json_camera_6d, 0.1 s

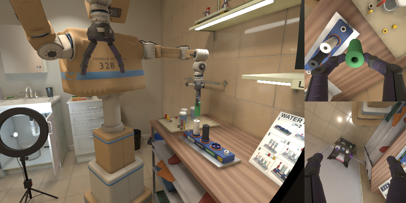R -164 -109 567, 2 98 22, 70 -17 69, 126, tips 0 -74 146, 0 74 147. L 299 13 1075, 2 98 22, 39 -21 90, 28, tips 0 22 145, 0 -23 146. Base. Camera 1286, -2 -98 -22
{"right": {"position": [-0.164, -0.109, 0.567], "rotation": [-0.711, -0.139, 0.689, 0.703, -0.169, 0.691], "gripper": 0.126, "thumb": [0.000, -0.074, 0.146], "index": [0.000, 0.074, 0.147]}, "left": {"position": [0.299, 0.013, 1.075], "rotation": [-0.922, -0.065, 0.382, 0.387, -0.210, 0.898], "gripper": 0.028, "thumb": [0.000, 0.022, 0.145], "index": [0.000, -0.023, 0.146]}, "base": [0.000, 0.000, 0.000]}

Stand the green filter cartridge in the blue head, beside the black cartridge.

{"right": {"position": [-0.164, -0.108, 0.566], "rotation": [-0.711, -0.140, 0.689, 0.703, -0.170, 0.691], "gripper": 0.126, "thumb": [0.000, -0.074, 0.146], "index": [0.000, 0.074, 0.147]}, "left": {"position": [0.320, 0.023, 1.025], "rotation": [-0.922, -0.064, 0.383, 0.387, -0.211, 0.897], "gripper": 0.014, "thumb": [0.000, -0.008, 0.130], "index": [0.000, 0.022, 0.120]}, "base": [0.000, 0.000, 0.000]}
